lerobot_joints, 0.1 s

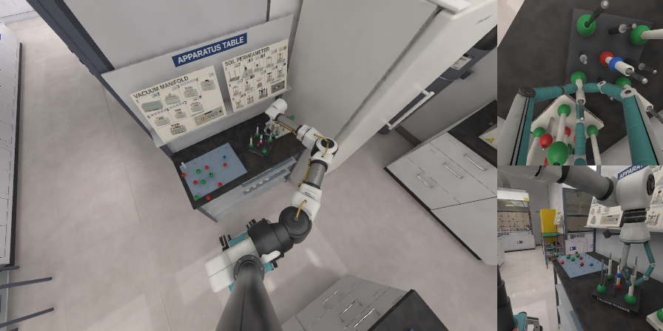R joints 78 61 -86 78 83 -78 3, 625 -517 109, 8 -1 -100, 96 26 8, 12, tips 0 -11 199, 10 5 199, -12 7 199. Torso joints 456. Base. Camera 35 -39 1110, 39 -19 -90, -45 -89 0
{"j1.pos": 78.1, "j2.pos": 60.7, "j3.pos": -86.2, "j4.pos": 78.5, "j5.pos": 83.2, "j6.pos": -77.9, "j7.pos": 3.1, "grip.pos": 7, "thumb_x.pos": 0.0, "thumb_y.pos": -11.4, "thumb_z.pos": 199.2, "index_x.pos": 9.6, "index_y.pos": 5.1, "index_z.pos": 199.4, "middle_x.pos": -12.5, "middle_y.pos": 7.1, "middle_z.pos": 199.5, "t1.pos": 455.7, "forward.pos": 0.0, "left.pos": 0.0, "turn_left.pos": 0.0}

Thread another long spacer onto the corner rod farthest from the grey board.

{"j1.pos": 79.8, "j2.pos": 61.4, "j3.pos": -85.3, "j4.pos": 79.7, "j5.pos": 83.5, "j6.pos": -80.3, "j7.pos": 3.5, "grip.pos": 8, "thumb_x.pos": 0.0, "thumb_y.pos": -12.8, "thumb_z.pos": 199.4, "index_x.pos": 11.5, "index_y.pos": 6.1, "index_z.pos": 199.4, "middle_x.pos": -14.5, "middle_y.pos": 8.1, "middle_z.pos": 199.5, "t1.pos": 455.7, "forward.pos": 0.0, "left.pos": 0.1, "turn_left.pos": 0.0}
